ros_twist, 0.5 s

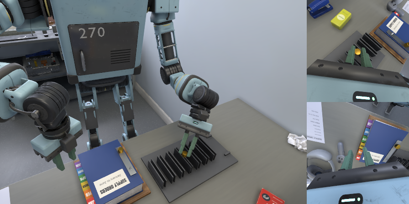R 459 -210 905, 0 -1 -100, -61 79 -1, 30. L 512 162 843, 47 -56 -69, -76 -65 1, 18. Base. Camera 852 -145 1385, -71 35 -61, 39 92 7

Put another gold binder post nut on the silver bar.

right_twist: {linear: {x: 0.000, y: 0.000, z: 0.000}, angular: {x: 0.00, y: 0.00, z: 0.00}}
right_gripper: {position: 0.030}
left_twist: {linear: {x: -0.055, y: -0.239, z: -0.010}, angular: {x: 0.04, y: 0.03, z: -0.43}}
left_gripper: {position: 0.000}
cmd_vel: {linear: {x: 0.000, y: 0.000}, angular: {z: 0.000}}
